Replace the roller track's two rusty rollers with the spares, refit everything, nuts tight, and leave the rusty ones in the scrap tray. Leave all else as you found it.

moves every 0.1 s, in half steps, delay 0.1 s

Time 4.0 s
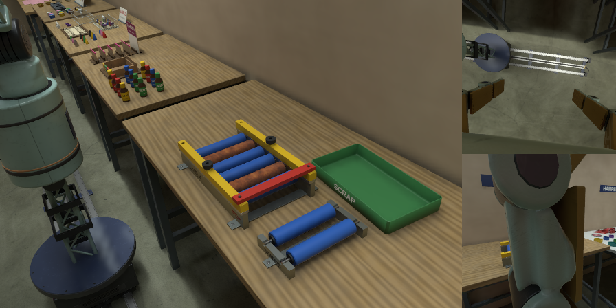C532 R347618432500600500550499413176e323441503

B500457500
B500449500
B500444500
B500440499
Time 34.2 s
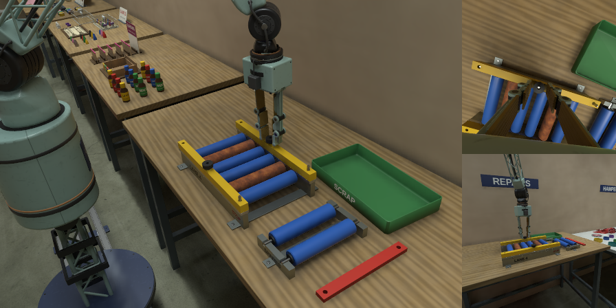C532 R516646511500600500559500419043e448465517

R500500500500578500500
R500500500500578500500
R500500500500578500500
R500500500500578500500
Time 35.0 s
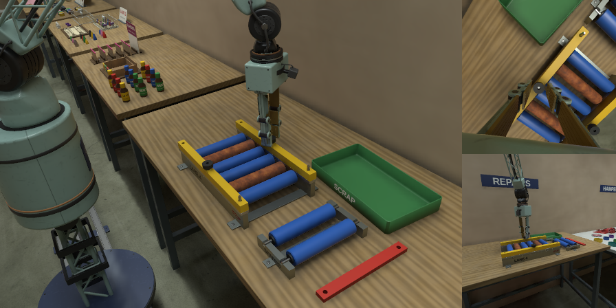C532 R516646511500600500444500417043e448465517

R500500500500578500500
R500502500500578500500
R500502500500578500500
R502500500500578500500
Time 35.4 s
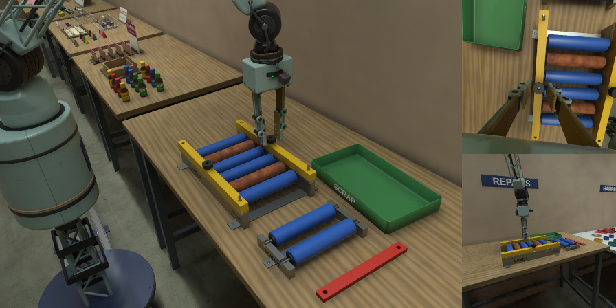C532 R516646511500600500407500463043e448465517

R500498500500578500500
R500500502500578500500
R500502500500578500500
R500500500500578500500
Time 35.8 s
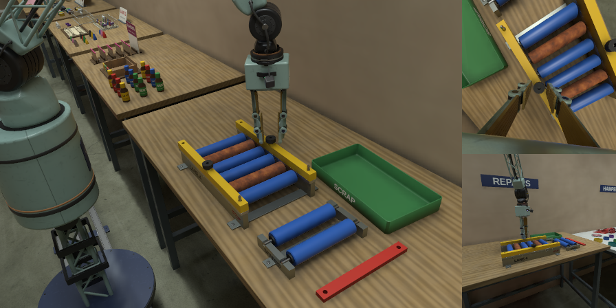C532 R516646511500600500402500522043e448466517

R500500500500578500500
R500500500500578500500
R500500500500578500500
R500500500500580500500
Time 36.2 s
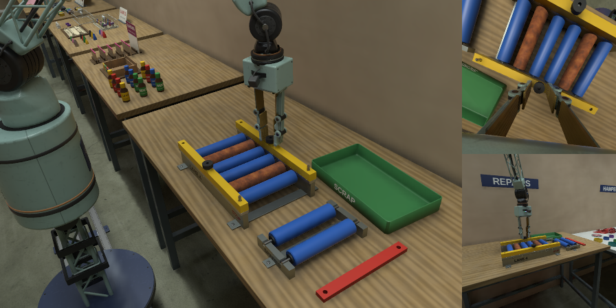C532 R516647511499600500432500574043e448466517

R500500500500580500500
R500500500500568500460
R500500500500540500460
R500500500500506500460
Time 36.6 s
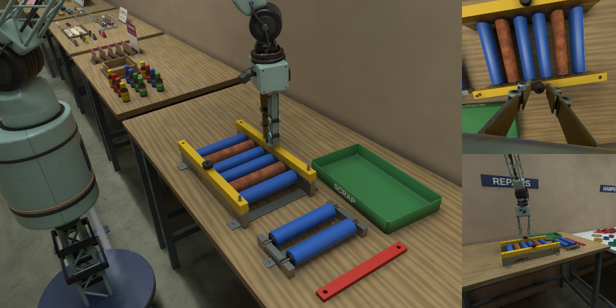C532 R516646511500600500480500598043e448466517

R500500500500462500461
R500500500500432498500
R500500500500420498500
R500500500500420500500
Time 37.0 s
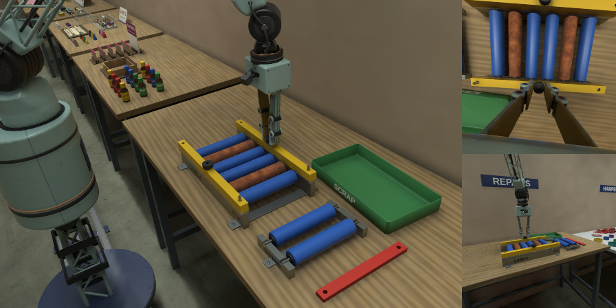C532 R516647511500600501450500586031e448466517

R500500500498420500500
R500500500498420500500
R500500500500422500500
R500498500500422500500
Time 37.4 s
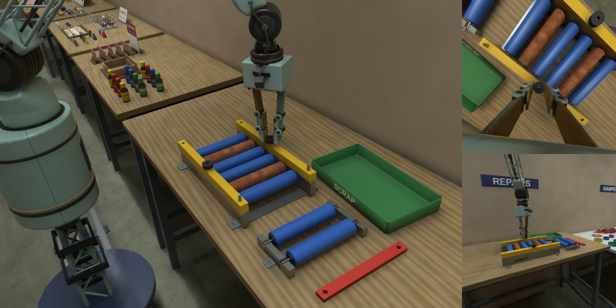C532 R516646511500600500409500541031e448466517

R500498500500420500500
R500498500500420500500
R500498498500422500500
R500498500500422500500
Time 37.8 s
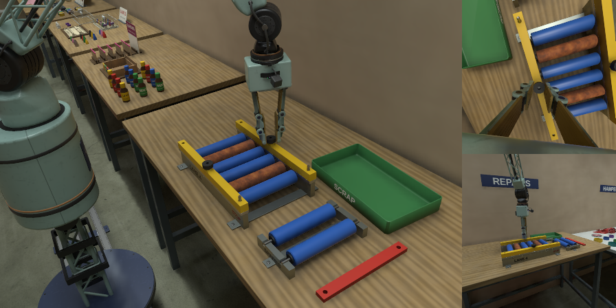C532 R516646511500600500402500482031e448466517

R500498500500420498500
R500498500500420498500
R500498500500420500500
R502498500500422500500
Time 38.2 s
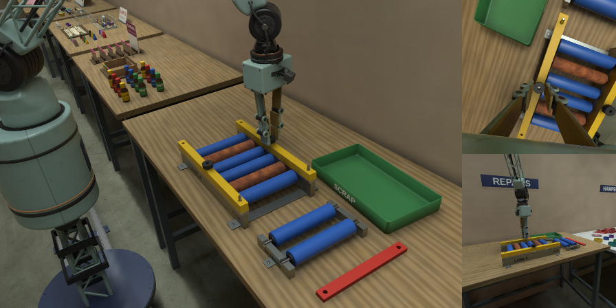C532 R516646511500600500430500429031e448465517

R502498500500422498500
R502498500500422498500
R502498500500420500500
R502498500500420500500
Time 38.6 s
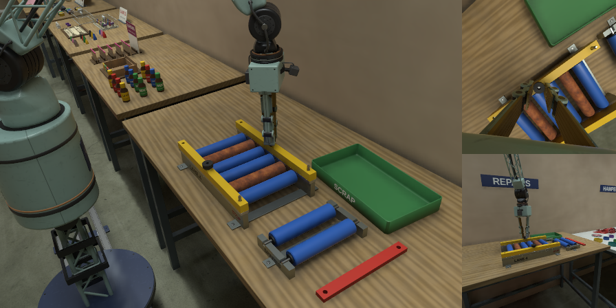C532 R516646511500600500483500402031e448465517

R502498500500420498500
R502498500500422498500
R502498500500422500500
R502498500500420500500
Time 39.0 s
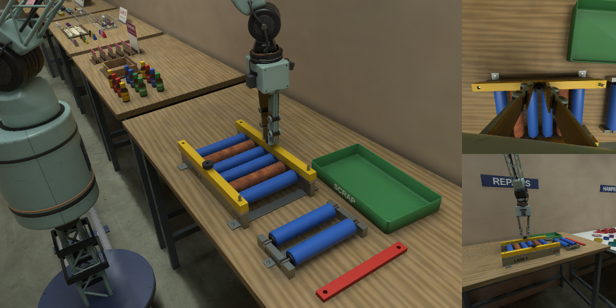C532 R516646511500600500542500409031e448465517

R502496500500420500500
R502496500502420500500
R502496500502420500500
R502496500500422500500
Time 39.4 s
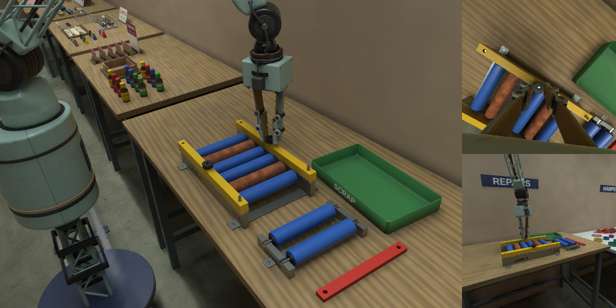C532 R516646511500600500590500457031e448465517

R502496500500422500500
R500496500500420500500
R500496500500420500500
R500496502500422500500
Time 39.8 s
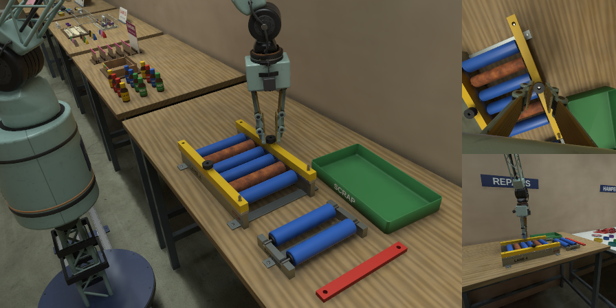C532 R516646511500600500600500509030e448465517

R500496500500422500500
R500496500500420500500
R500496500500420500500
R500496500500422500500
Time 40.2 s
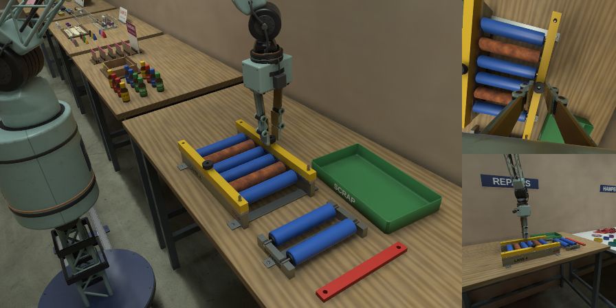C532 R516646511500600500577500564030e448465517

R500496500500420500500
R500496500500436500500
R500496500500468500500
hold
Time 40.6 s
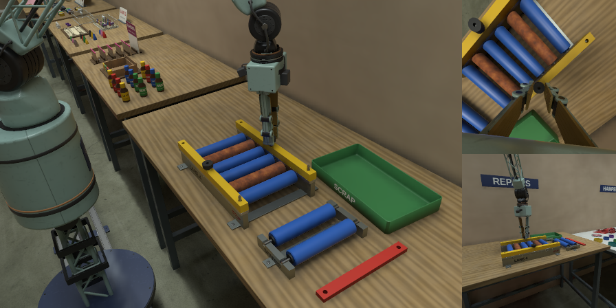C532 R516646511500600500535500593030e448465517

hold
R500496500500504500512
R500496500500510500500
R500496500500536500500
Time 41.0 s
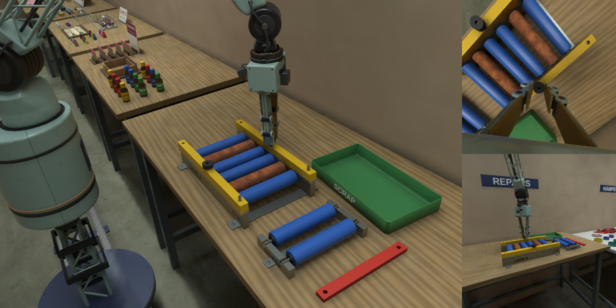C532 R516646511500600500536500593030e448465517

R500496500500564500500
R498500500500578500500
R500502500500580500500
R500500500500580500500
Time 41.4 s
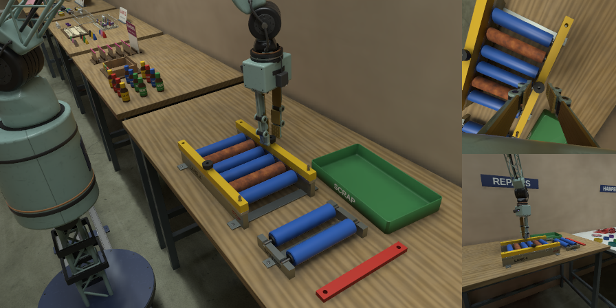C532 R516646511500600500575500566043e448465517

R500500500500578500500
R500502500500578500500
R500502500500580500500
R500500500500580500500
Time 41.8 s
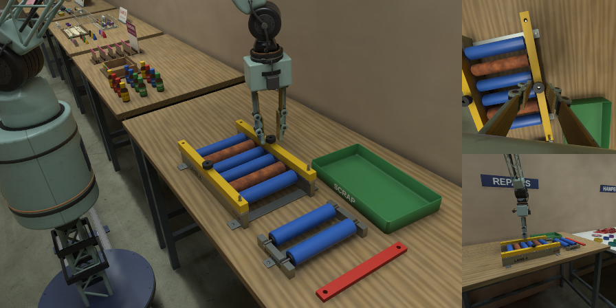C532 R516646511500600500599500511043e448465517

R500500500500578500500
R500500500500578500500
R500500500500578500500
R500500500500578500500
